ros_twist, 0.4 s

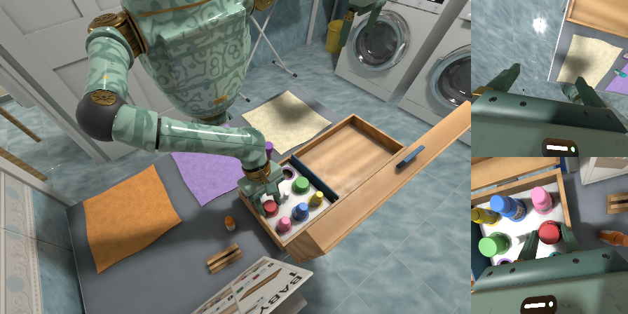R 599 -116 850, 42 0 -91, 0 -100 0, 45. L 387 386 1072, 0 0 -100, 0 -100 0, 110. Base. Camera 771 -288 1422, -52 27 -81, 56 83 -8

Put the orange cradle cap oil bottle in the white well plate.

right_twist: {linear: {x: 0.001, y: -0.001, z: -0.001}, angular: {x: 0.00, y: 0.00, z: 0.00}}
right_gripper: {position: 0.050}
left_twist: {linear: {x: 0.000, y: 0.000, z: 0.000}, angular: {x: 0.00, y: 0.00, z: 0.00}}
left_gripper: {position: 0.110}
cmd_vel: {linear: {x: 0.000, y: 0.000}, angular: {z: 0.000}}
